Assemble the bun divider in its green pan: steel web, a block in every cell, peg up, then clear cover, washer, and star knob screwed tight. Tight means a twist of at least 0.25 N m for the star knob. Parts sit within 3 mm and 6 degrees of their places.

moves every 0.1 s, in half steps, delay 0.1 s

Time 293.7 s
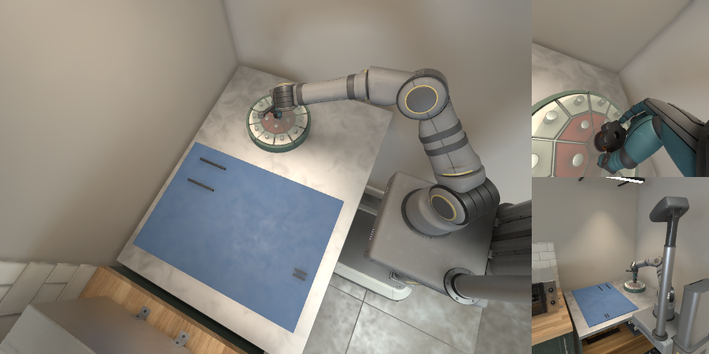C568 R496686386500600500471500596038t513505604i512574605m505536562e577614337

R498500499500390500500e576540557
R498500499500390500500
R499498504499408502500t500505500i500494500
R501498504499442504500
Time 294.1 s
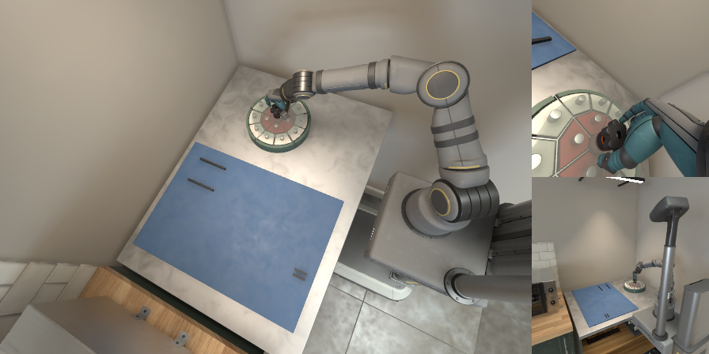C568 R496687385501600501421501561038t513505604i512574605m505536562e588618345

Rt500505500i500494500
R500502500t500504500i500495500
R500502500t500504500i500495500
Rt500504500i500495500
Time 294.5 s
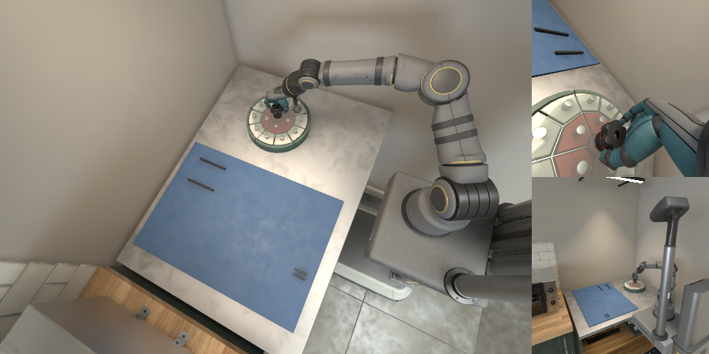C568 R496687386500600501408499539029t513510604i512567605m505536562e593625350

R500500500500508500500t500504500i500495500
R500498500500520500500t500504500i500496500
R500498500500538500500t500504500i500501500
R502500501500556500500t501504500i501496500
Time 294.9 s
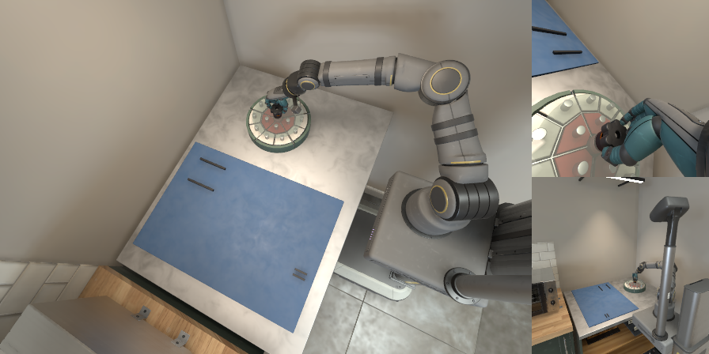C568 R496687386500600500409499542023t512514604i513562605m505536562e592624349

R502500501500570500500t503515498i502484497m500500498e457448457
R501500503500578500500t505526493i503473491m500500497
R503500503500582500500t508531490i503468488
R503498503500584500500m500500497
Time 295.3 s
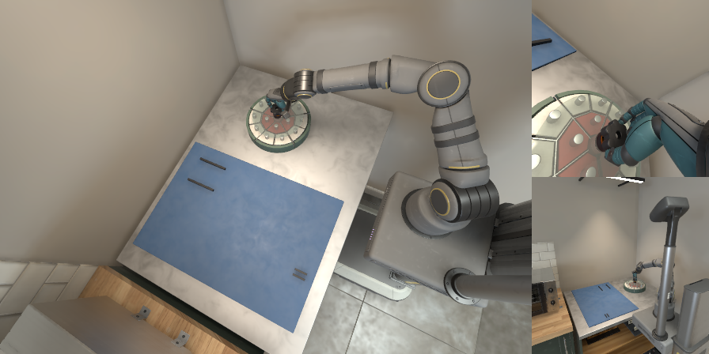C568 R496687386500600500429500570020t508517604i514562605m505536561e586616343

R505498504502570501500t509530490i502469488m500500497
R505498504503546499500t511530489
Rt514531489i501470487m500500497
R507496504501510498500
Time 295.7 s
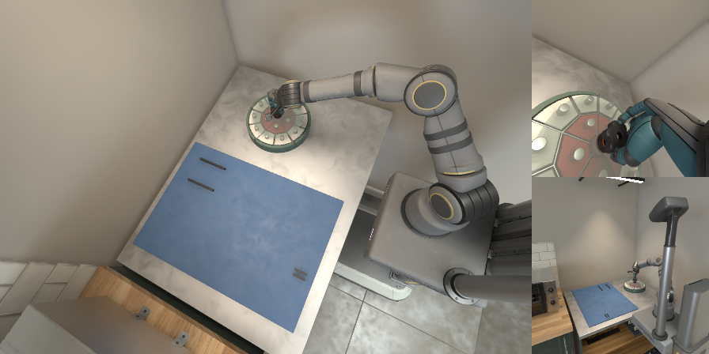C568 R495687385499600500460499592015t501520603i518557605m505536557e578613337

Rt517531489m500500497
hold
Rt519532488i502469486m500501498
hold
